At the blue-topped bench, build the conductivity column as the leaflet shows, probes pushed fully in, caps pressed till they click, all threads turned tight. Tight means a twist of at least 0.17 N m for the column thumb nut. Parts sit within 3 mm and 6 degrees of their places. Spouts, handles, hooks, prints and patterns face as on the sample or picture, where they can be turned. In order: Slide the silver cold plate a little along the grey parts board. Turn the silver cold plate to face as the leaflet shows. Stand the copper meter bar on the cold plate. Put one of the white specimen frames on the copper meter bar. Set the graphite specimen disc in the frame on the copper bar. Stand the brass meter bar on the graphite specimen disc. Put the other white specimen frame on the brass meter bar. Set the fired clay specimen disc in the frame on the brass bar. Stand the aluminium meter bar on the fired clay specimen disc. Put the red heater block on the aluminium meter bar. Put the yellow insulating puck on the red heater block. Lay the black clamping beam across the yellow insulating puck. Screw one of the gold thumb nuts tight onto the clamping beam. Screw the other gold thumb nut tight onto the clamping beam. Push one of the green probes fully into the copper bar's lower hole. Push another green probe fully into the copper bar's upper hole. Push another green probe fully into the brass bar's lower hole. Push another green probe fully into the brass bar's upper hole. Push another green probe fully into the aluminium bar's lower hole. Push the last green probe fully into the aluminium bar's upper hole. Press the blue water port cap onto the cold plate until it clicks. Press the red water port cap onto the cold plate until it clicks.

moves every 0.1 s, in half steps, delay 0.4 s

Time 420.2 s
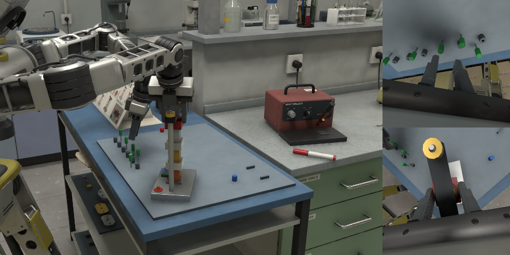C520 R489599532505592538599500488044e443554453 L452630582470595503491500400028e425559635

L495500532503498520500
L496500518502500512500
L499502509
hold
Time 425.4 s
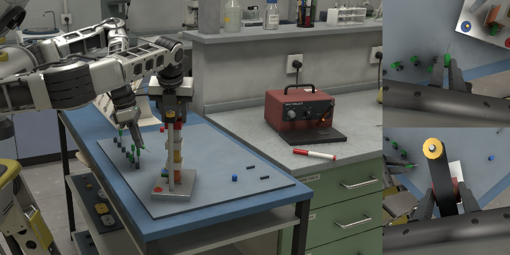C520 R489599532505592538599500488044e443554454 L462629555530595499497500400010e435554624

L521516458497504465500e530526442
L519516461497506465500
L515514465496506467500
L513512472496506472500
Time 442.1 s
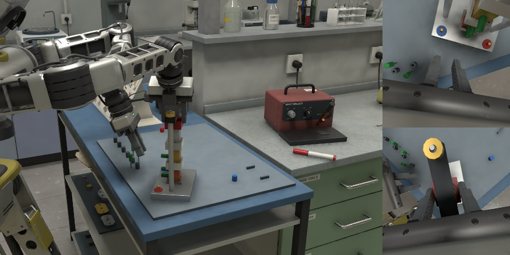C520 R489599532505592538599500488044e443554453 L464629545534594497493499400022e442556615

L498504539505500537500
L498502539504500535500
L496502542503500537500
L497500544503500537500
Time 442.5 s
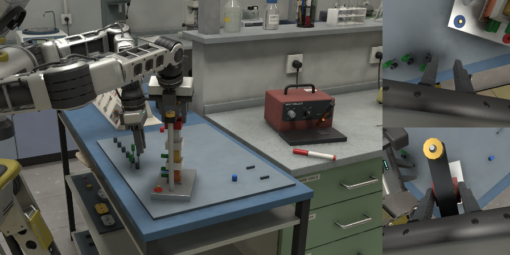C520 R489599532505592538599500488044e443554453 L463630553508600499495499400028e439558620

L497500544503502535500
L496500542502502533500
L495498538503502531500
L495498532503500525500
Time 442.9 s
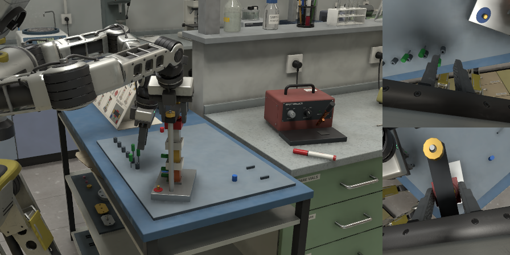C520 R489599532505592538599500488044e443555453 L462630561481598501495500400028e438559621

L498498522502500516500
L499500513
hold
hold
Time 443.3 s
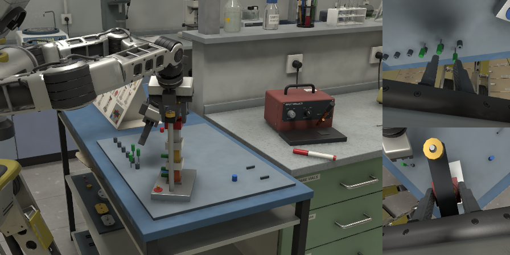C520 R489599532505592538599500488044e443555454 L461630570457590502494500400028e439562621

hold
L498508501
L496518500
L490532502501502502500
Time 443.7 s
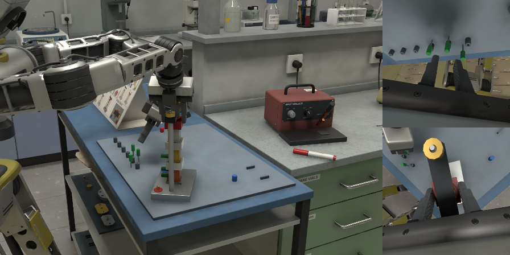C520 R489599532505592538599500488044e443555454 L460630574450587503494500400028e439563621

L487542500
L487540500
L490532502
L494520502
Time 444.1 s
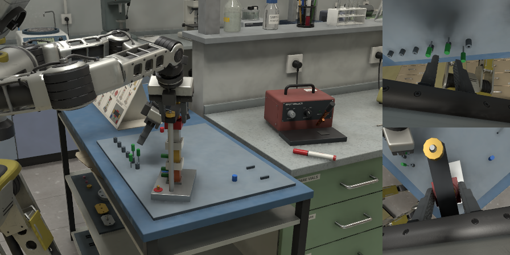C520 R489599532505592538599500488044e443555454 L459632574450587503494500400028e439564621

L497512499
hold
L500502500
L501500502500500500479
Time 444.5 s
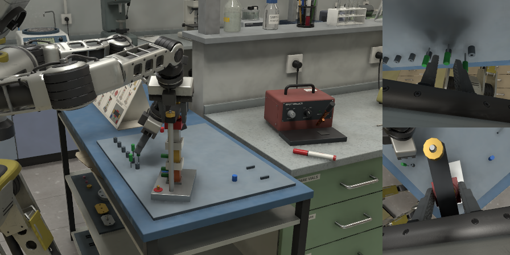C520 R489599532505592538599500488044e443555454 L457640574450586504493501400028e439567621

hold
L502500499
hold
hold
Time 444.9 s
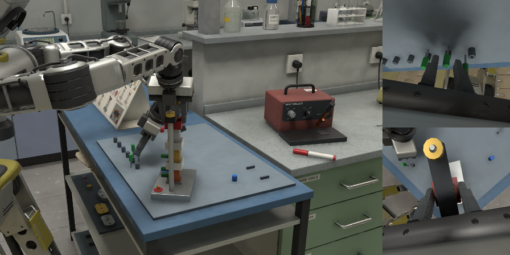C520 R489599532505592538599500488044e443555454 L456641574450586504493501400028e439568621

L500502500500500500496
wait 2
L500496500
L500488500
L502476499
L501468497499500496500
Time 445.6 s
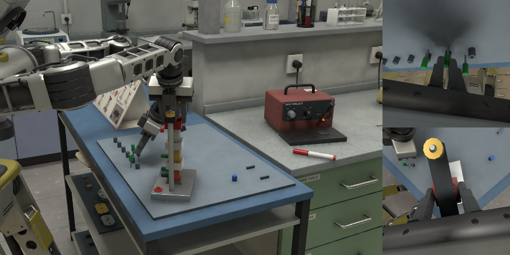C520 R489599532505592538599500488044e443555454 L456641574450587504493501400010e439568621

L500464494498500490500
L500466487498500484500e488470513
L501470478497498475500
L503476473497498469500
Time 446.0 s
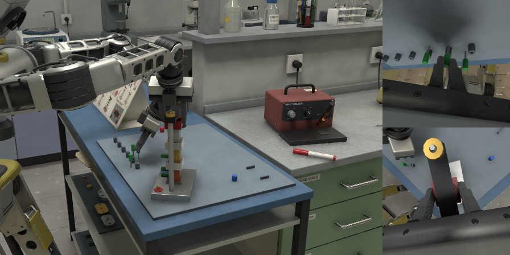C520 R489599532505592538599500488044e443555454 L457637574450587504493500400010e438567622

L506480470498498467500
L509480467497498465500
L510482464497496465500
L512482464497496465500
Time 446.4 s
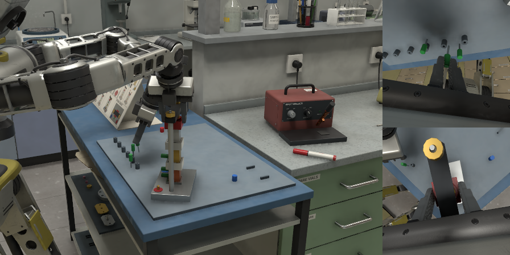C520 R489599532505592538599500488044e443554454 L456630570464593502494500400010e436561625

L516484462497498465500
L516486462497498463500
L518486461497498463500
L518486461499498464500
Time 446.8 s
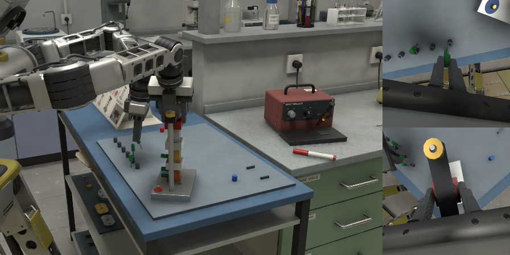C520 R489599532505592538599500488044e443554454 L458626563490599501496500400010e434557626

L518486461499498464500e517480470
L518488461497500465500
L516490464497500465500
L516492464497502465500
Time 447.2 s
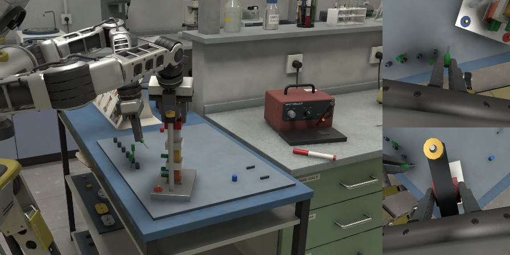C520 R489599532505592538599500488044e443554454 L461623555517598499498499400010e435554624

L516494464499502464500
L518496468499502464500
L516498468497504465500
L515500471497506463500e522510456
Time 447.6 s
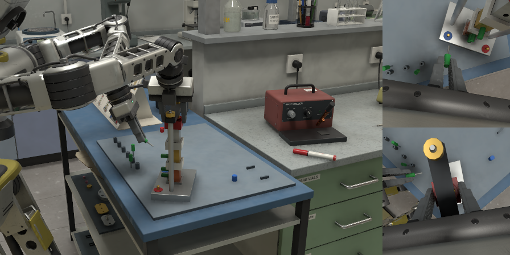C520 R489599532505592538599500488044e443555454 L465620547543590498498499400010e439551618

L514506474497506463500
L512508474497506465500
L509510478497506469500
L508508482496504472500
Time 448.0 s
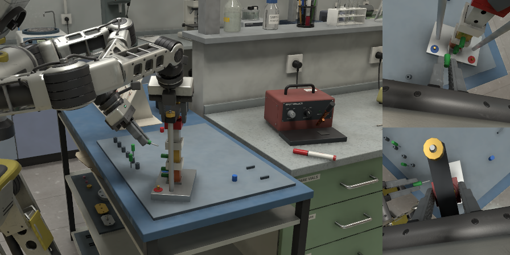C520 R489599532505592538599500488044e443554454 L468619540565576496495499400010e444552609

L507506489497504480500
L504506494498502488500
hold
hold
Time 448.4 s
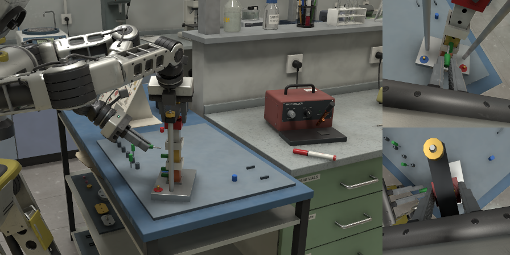C520 R489599532505592538599500488044e443554454 L471621535582557492491499400010e448557600

L502500499
hold
L502500499
L504500499
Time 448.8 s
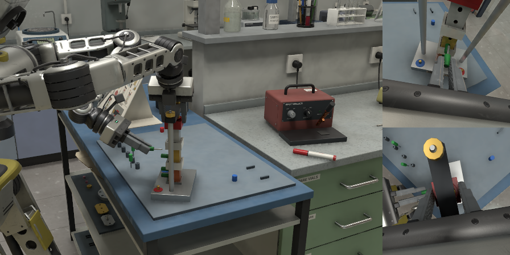C520 R489599532505592538599500488044e443554454 L471622533586550490490498401010e450561597

R500512500 L510500498e500490500
L516500498
L521500499499500503500
L521500499
L521500499
L520500497
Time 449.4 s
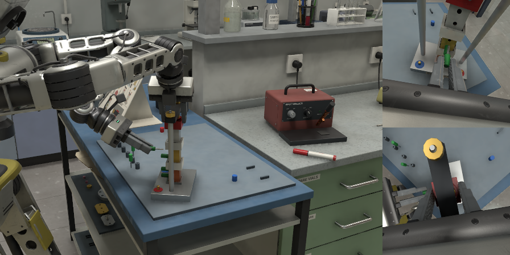C520 R489599532505592538599500488044e443554454 L473621533586550490490498401010e450560597

L521500499
L521500499
L523500498
L521500499
